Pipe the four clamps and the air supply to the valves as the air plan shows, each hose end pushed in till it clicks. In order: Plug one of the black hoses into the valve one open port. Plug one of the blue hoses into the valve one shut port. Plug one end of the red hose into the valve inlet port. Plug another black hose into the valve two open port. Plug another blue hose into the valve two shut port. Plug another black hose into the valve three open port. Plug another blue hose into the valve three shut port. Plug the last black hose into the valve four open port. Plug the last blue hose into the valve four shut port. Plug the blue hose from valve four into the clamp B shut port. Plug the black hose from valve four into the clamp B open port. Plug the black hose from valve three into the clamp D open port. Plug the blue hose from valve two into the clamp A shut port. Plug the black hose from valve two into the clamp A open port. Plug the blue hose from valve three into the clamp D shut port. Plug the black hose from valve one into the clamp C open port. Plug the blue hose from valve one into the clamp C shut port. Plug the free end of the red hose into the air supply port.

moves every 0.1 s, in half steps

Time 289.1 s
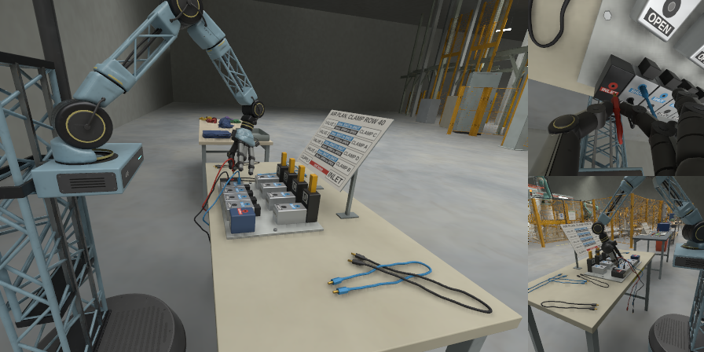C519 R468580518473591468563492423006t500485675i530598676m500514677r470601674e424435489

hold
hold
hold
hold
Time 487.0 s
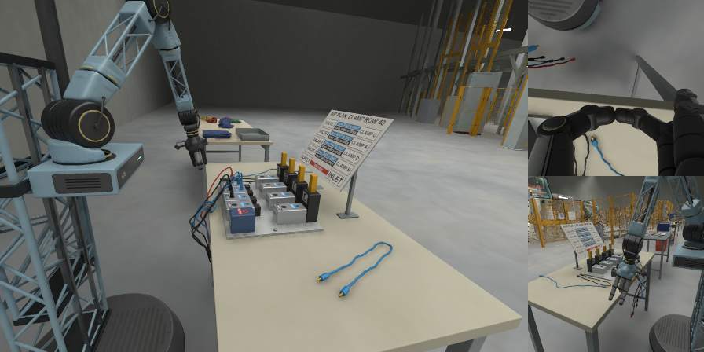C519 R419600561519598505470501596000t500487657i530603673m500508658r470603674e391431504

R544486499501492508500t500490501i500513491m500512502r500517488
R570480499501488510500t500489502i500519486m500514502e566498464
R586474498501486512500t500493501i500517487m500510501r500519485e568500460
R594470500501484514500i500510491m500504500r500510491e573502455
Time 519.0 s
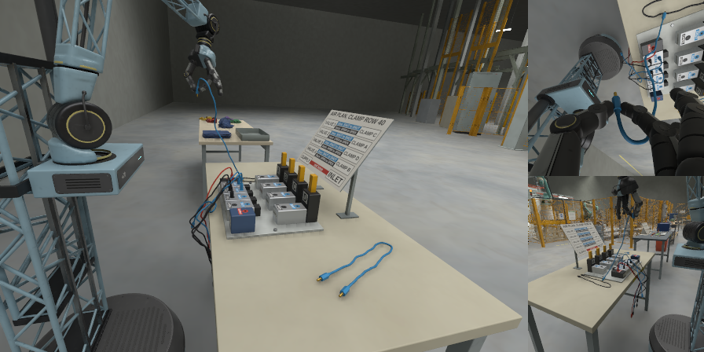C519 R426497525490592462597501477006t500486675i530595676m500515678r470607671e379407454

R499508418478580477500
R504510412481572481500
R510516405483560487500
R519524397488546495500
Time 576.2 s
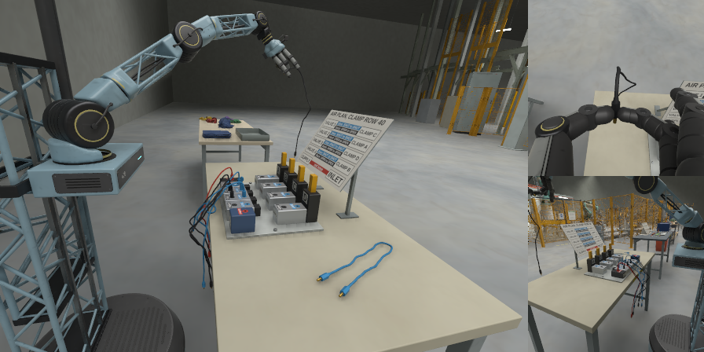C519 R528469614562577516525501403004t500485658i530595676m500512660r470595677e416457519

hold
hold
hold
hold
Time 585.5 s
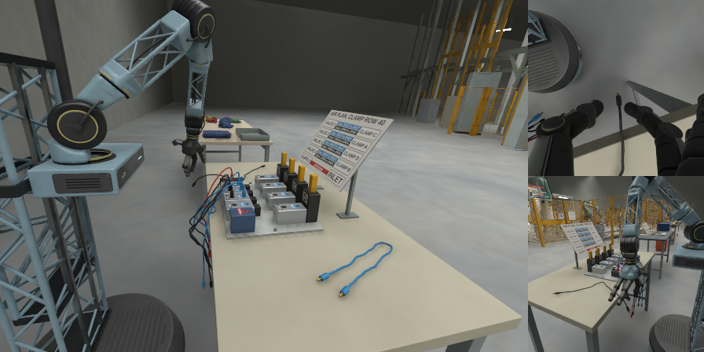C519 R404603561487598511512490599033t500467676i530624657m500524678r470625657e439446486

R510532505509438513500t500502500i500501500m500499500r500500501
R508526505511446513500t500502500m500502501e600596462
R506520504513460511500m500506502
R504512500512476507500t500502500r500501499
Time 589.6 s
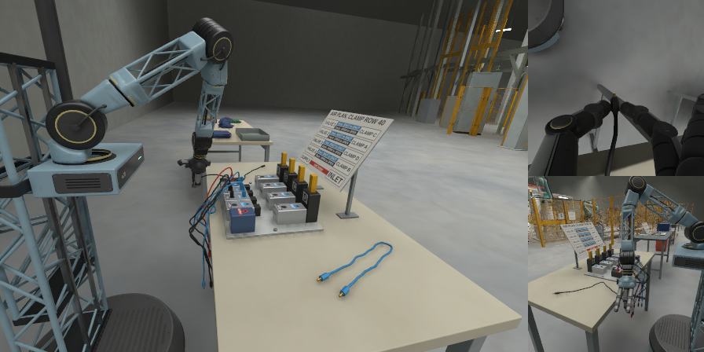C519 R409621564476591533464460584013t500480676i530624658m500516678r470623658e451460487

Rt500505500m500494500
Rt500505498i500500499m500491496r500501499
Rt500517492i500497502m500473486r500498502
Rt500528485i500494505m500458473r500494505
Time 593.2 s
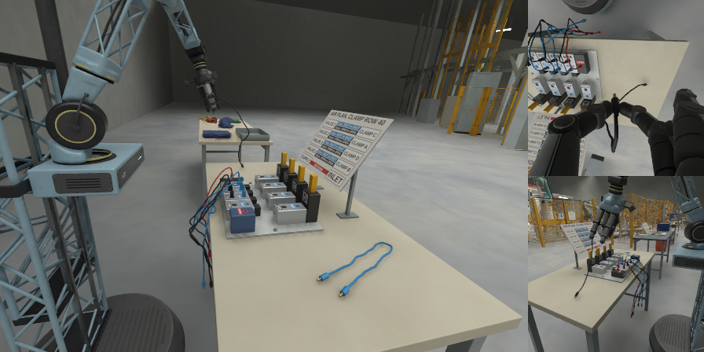C519 R435516568534594491486514598006t500484675i530603673m500513678r470599675e405416464

R479416455503578492500e456482495
R474428446505584490500e453480487
R476442437507588488500e455482481
R481458427507588486500e456484475
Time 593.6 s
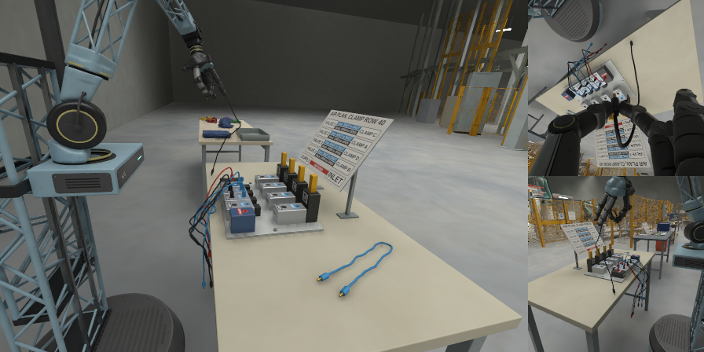C519 R429500556530592477545508589006t500484675i530603673m500513678r470599675e394411460

R487472419507588484500
R494486408505590484500
R500498402505590484500
R502504400503590482500
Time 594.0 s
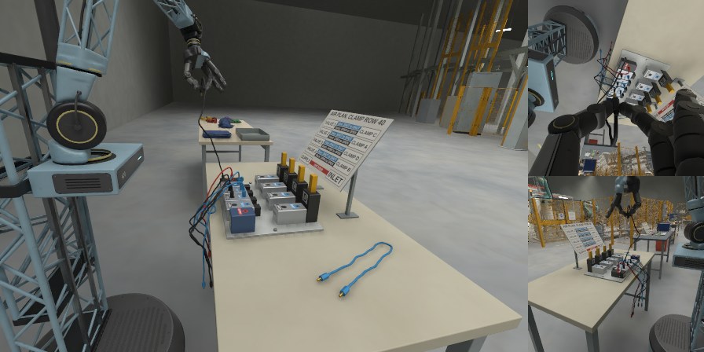C519 R427496537522591465590495542006t500484675i530603673m500513678r470599675e383407452

R501506398501590482500
R503506398497588482500
R507508395497584482500
R511512393495576486500
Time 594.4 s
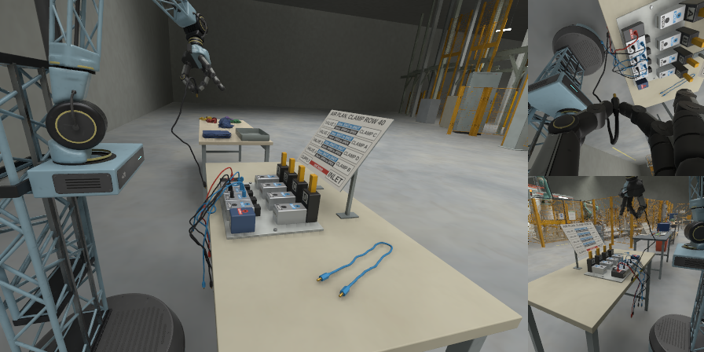C519 R427498515508589455596481480006t500484675i530603673m500513678r470599675e374405445

R515516389495566492500
R525520384498550502500
R530524380503538510500
R534528376509526515500
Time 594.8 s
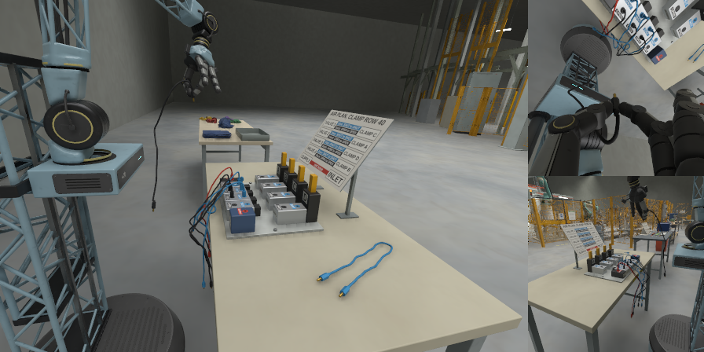C519 R431502490490589455581481444006t500484675i530603673m500513678r470599675e367404438

R538532373513518517500
R540534373
R540534375
R536536379
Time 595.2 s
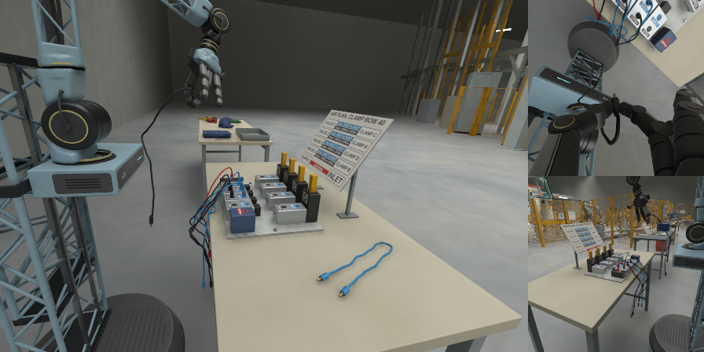C519 R439509463479590462577491437006t500484675i530603673m500513678r470599675e361404434

R535542386
R536556402
R535572422
R535590448t500529484i500505497m500453468
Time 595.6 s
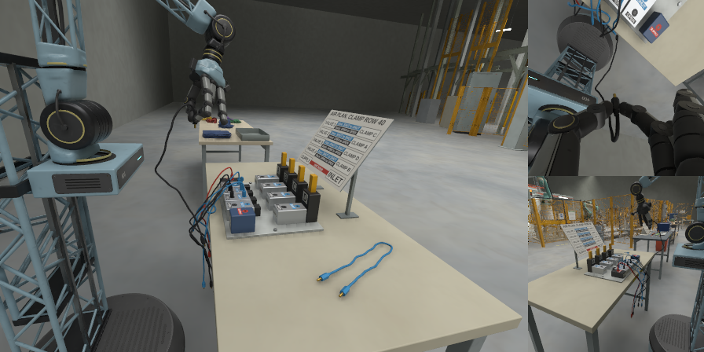C519 R447521442479590462577491437006t500484675i530603673m500513678r470599675e365404434

R536604468
R543610487
R554610503500500498500
R565600512
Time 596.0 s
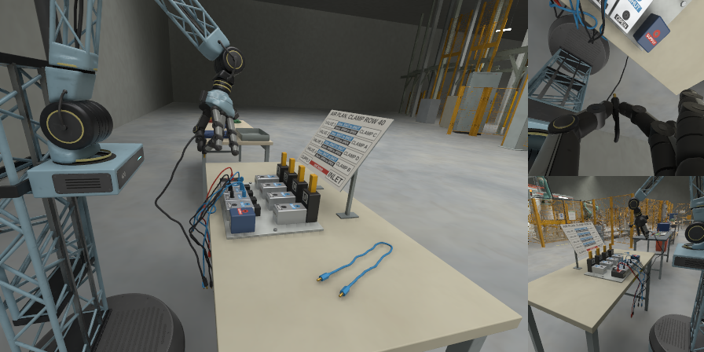C519 R456544437479590462577491436006t500484675i530608671m500513678r470599675e388406436

R575588517
R580578521e617538511
R582574523
R571570519
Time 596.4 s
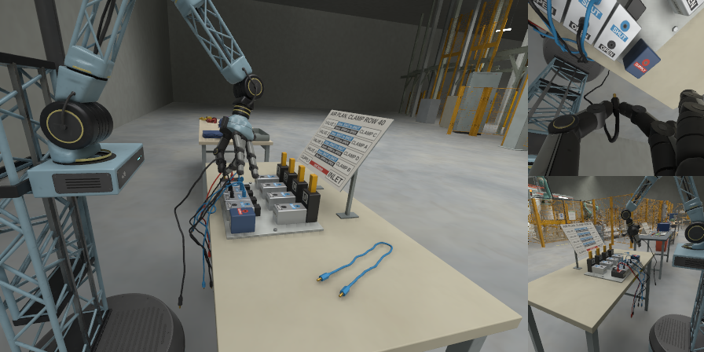C519 R472561441478590461576491436006t500484675i530608670m500513678r470599675e413415439

R555568518
R531562518
R515558517
R503550520
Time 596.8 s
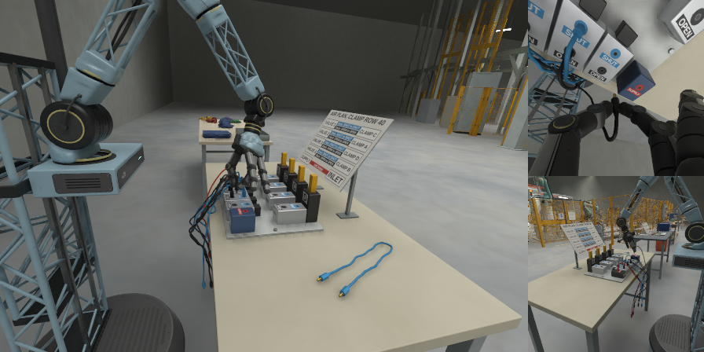C519 R480575444479590461577491436006t500484675i530608670m500513678r470599675e428423443

R497542522
R493530522
R495520520
R495510516
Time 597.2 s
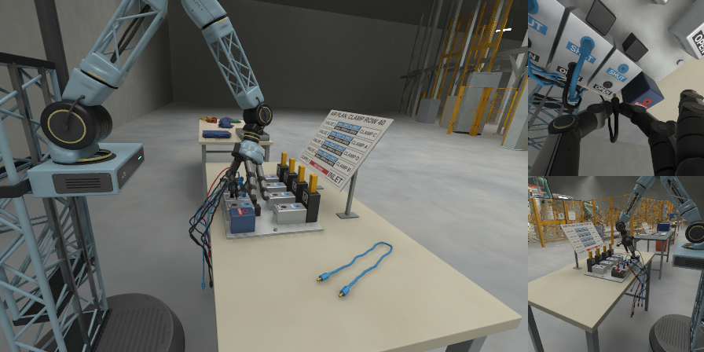C519 R479582449480590461577490437006t500484675i530608670m500513678r470599675e432426446

R497506512
hold
R500502502
R500500500
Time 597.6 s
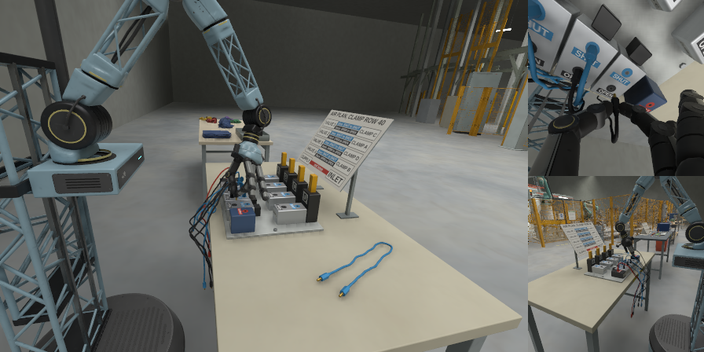C519 R479583450480590461577490437006t500484675i530608670m500513678r470599675e433426447

hold
hold
hold
hold
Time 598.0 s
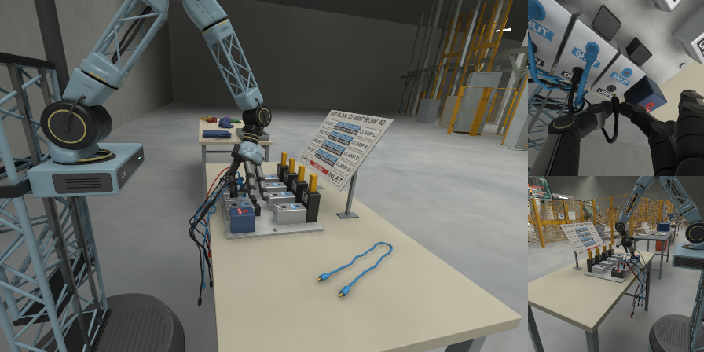C519 R479583450480590462577490437006t500484675i530608670m500513678r470599675e433426447

hold
hold
hold
hold
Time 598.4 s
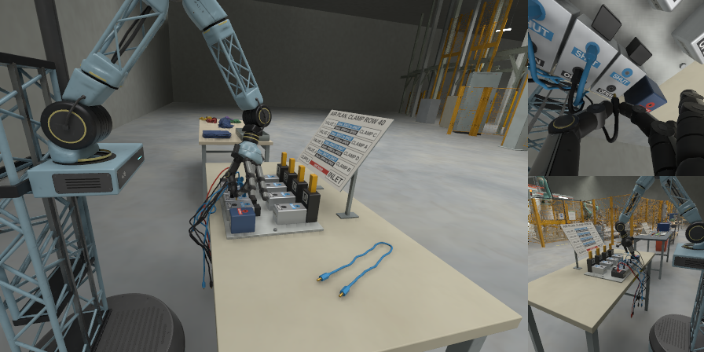C519 R479583450480590462577490437006t500484675i530608670m500513678r470599675e433426447

hold
hold
hold
hold
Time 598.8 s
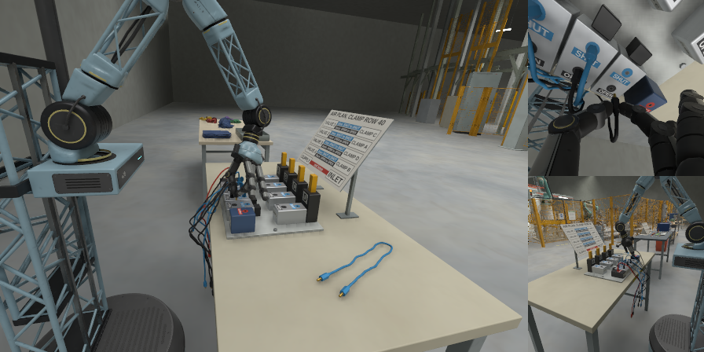C519 R479583450480590462577490437006t500484675i530608670m500513678r470599675e433426447

hold
hold
hold
hold
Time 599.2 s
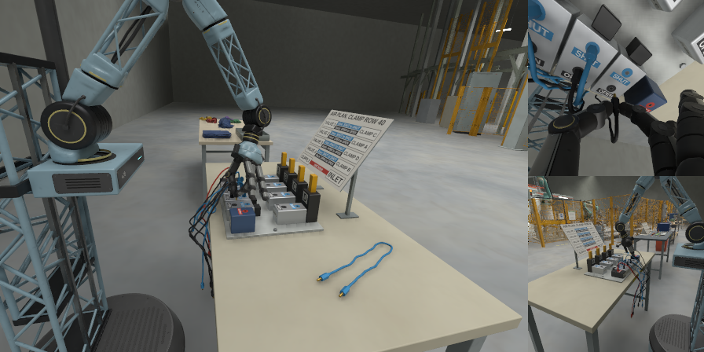C519 R479583450480590462577490437006t500484675i530608670m500513678r470599675e433426447

hold
hold
hold
hold
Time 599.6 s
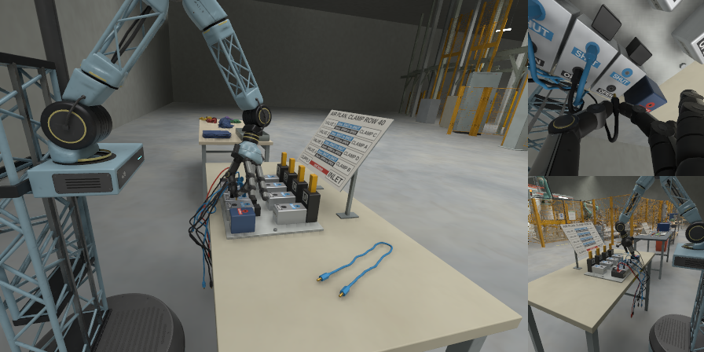C519 R479583450480590462577490437006t500484675i530608670m500513678r470599675e433426447

hold
hold
hold
hold
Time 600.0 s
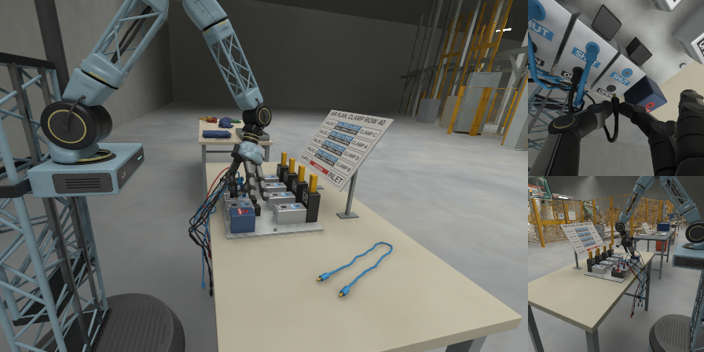C519 R479583450480590462577490437006t500484675i530608670m500513678r470599675e433426447

hold
hold
hold
hold
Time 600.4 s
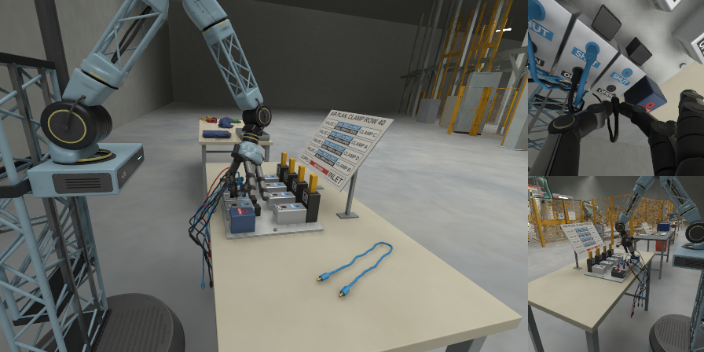C519 R479583450480590462577490437006t500484675i530608670m500513678r470599675e433426447

hold
hold
hold
hold
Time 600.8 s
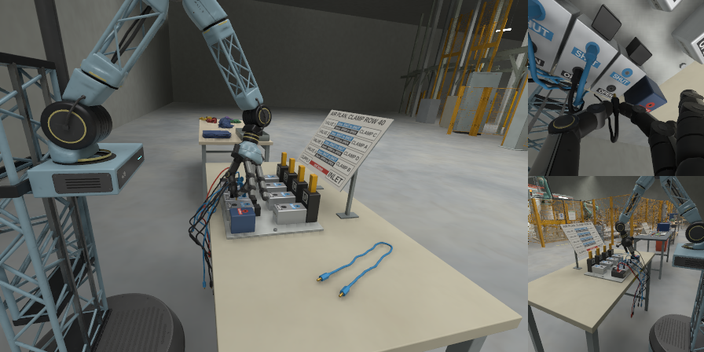C519 R479583450480590462577490437006t500484675i530608670m500513678r470599675e433426447

hold
hold
hold
hold
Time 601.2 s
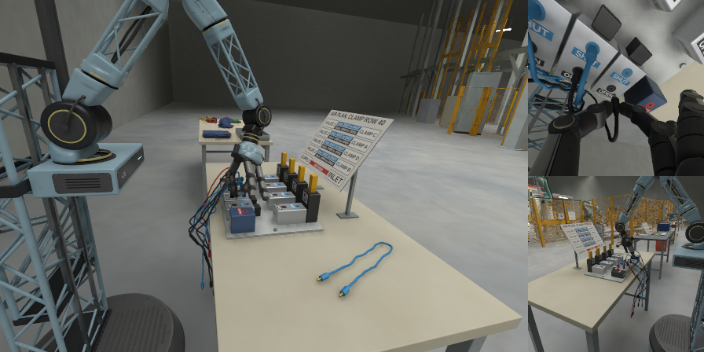C519 R479583450480590462577490437006t500484675i530608670m500513678r470599675e433426447

hold
hold
hold
hold
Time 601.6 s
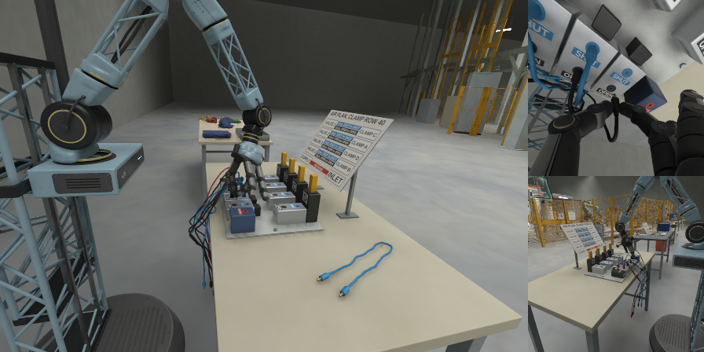C519 R479583450480590462577490437006t500484675i530608670m500513678r470599675e433426447

hold
hold
hold
hold
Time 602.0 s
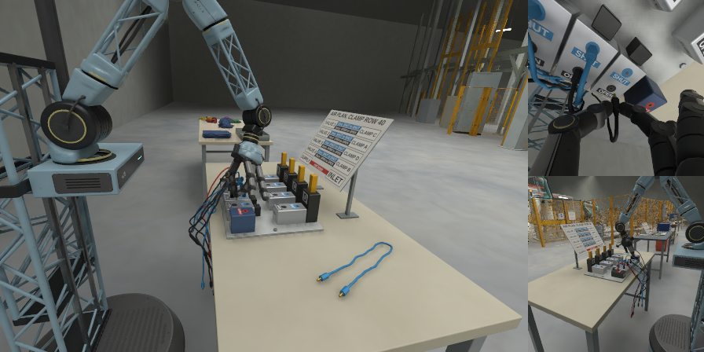C519 R479583450480590462577490437006t500484675i530608670m500513678r470599675e433426447

hold
hold
hold
hold
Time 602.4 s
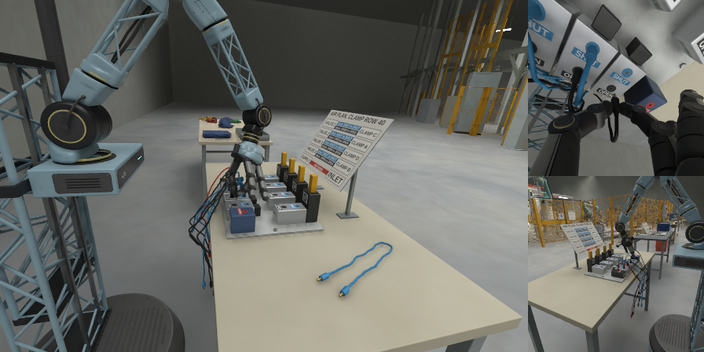C519 R479583450480590462577490437006t500484675i530608670m500513678r470599675e433426447

hold
hold
hold
hold
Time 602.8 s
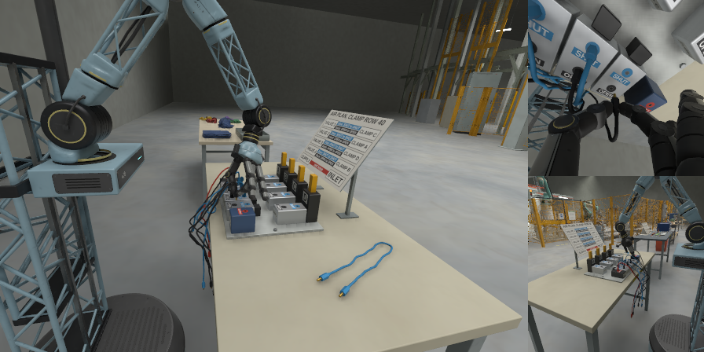C519 R479583450480590462577490437006t500484675i530608670m500513678r470599675e433426447

hold
hold
hold
hold
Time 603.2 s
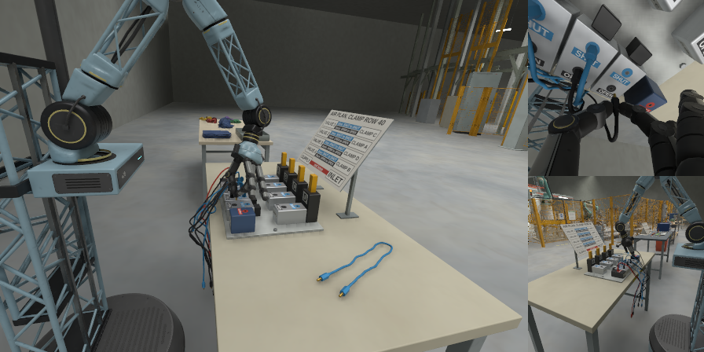C519 R479583450480590462577490437006t500484675i530608670m500513678r470599675e433426447

hold
hold
hold
hold
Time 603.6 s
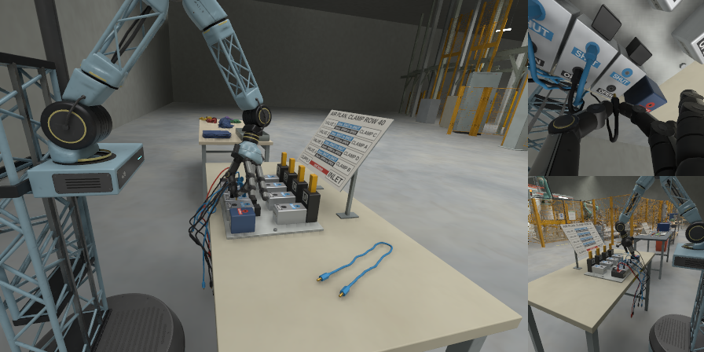C519 R479583450480590462577490437006t500484675i530608670m500513678r470599675e433426447

hold
hold
hold
hold
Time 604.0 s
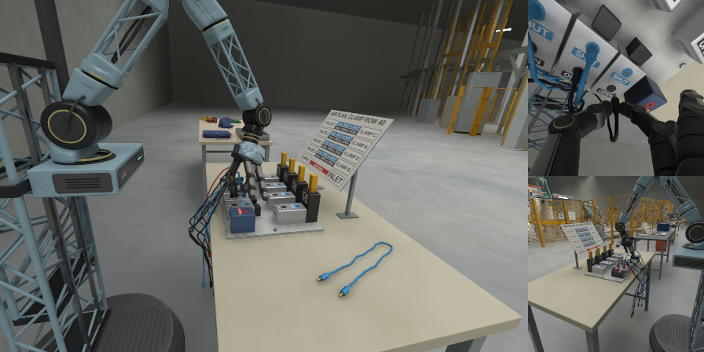C519 R479583450480590462577490437006t500484675i530608670m500513678r470599675e433426447

hold
hold
hold
hold
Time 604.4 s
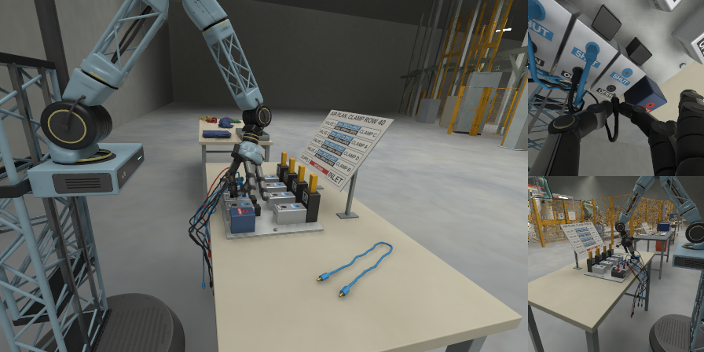C519 R479583450480590462577490437006t500484675i530608670m500513678r470599675e433426447

hold
hold
hold
hold
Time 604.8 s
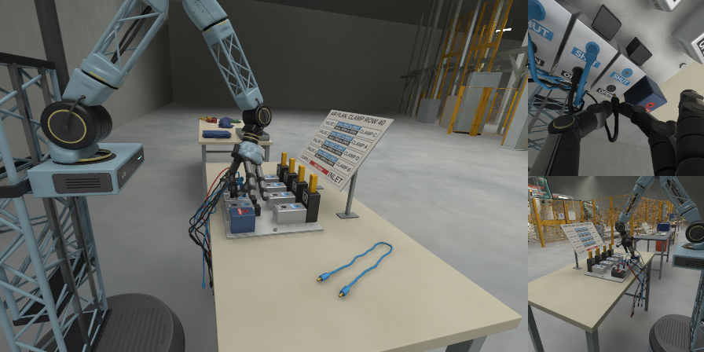C519 R479583450480590462577490437006t500484675i530608670m500513678r470599675e433426447

Rt500529485m500453467
hold
hold
hold
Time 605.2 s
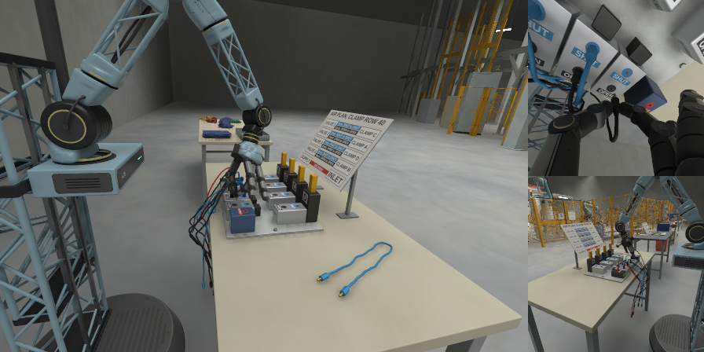C519 R479583450480590462577490437006t500484675i530608670m500513678r470599675e433426447

hold
hold
hold
hold
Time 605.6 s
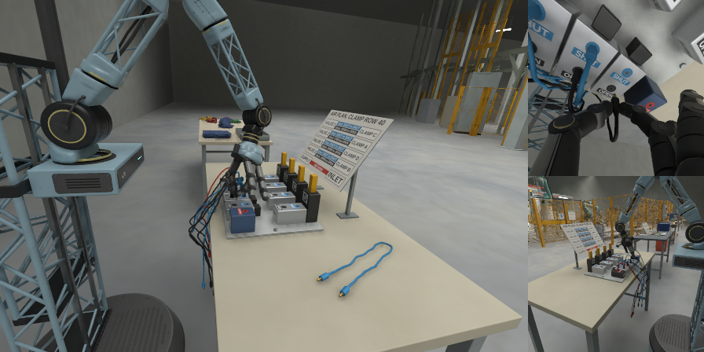C519 R479583450480590462577490437006t500484675i530608670m500513678r470599675e433426447

hold
hold
hold
hold
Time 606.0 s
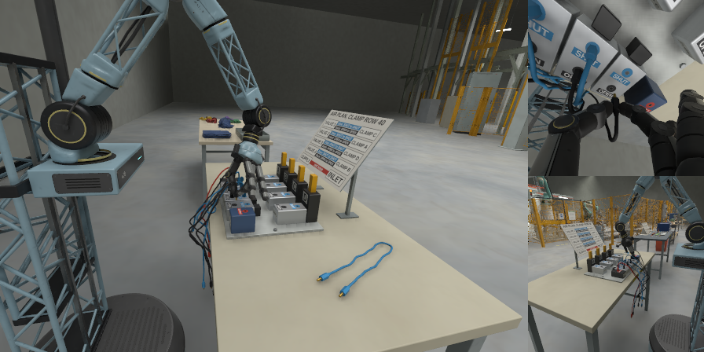C519 R479583450480590462577490437006t500484675i530608670m500513678r470599675e433426447

hold
hold
hold
hold
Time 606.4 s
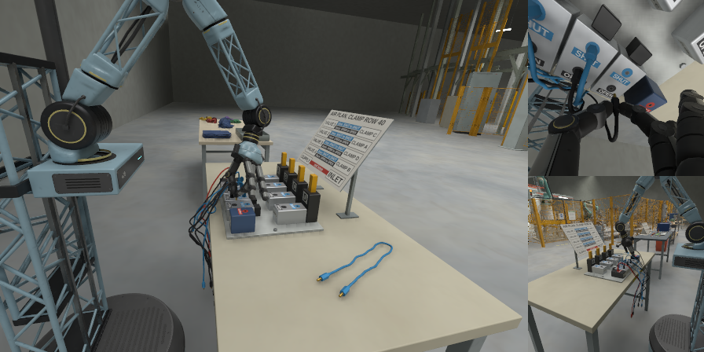C519 R479583450480590462577490437006t500484675i530608670m500513678r470599675e433426447

hold
R498506504
R496512506
R496516506
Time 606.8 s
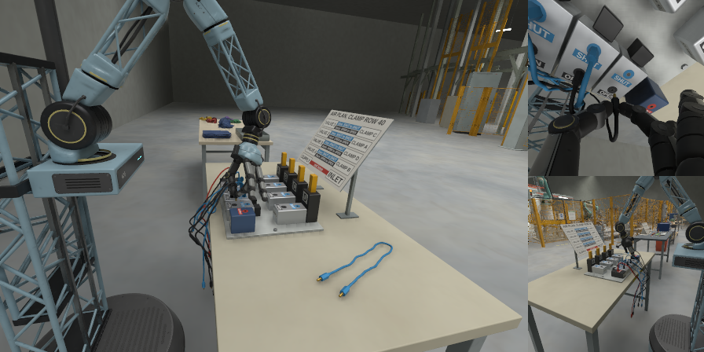C519 R479584451480590462577490437006t500484675i530608670m500513678r470599675e434427448

R496516504
R496512500
R496508496t500530483m500454469
R496506494
